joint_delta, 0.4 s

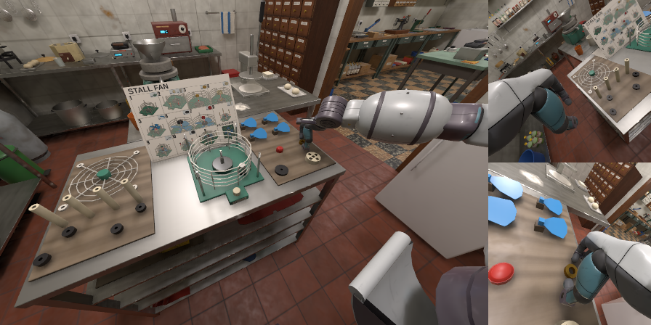R joints 137 95 -118 116 -133 63 -108, 595 -621 8, 0 0 -100, 78 -62 0, 28, tips 24 25 133, 25 92 135, 8 55 93. L joints 89 85 -34 116 93 -74 9, 620 439 284, 1 -1 -100, -93 38 -1, 18, tips 21 -31 153, 23 -84 155, 9 -54 93. Torso joints 362. Base. Head -33 45. Camera 226 -44 494, 60 -39 -70, -54 -84 0

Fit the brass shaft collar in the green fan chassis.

R500500499500501500499491t500506500i500493500m500500500 L500500500500500500500501t500500500i500500500m500500500 B500500500
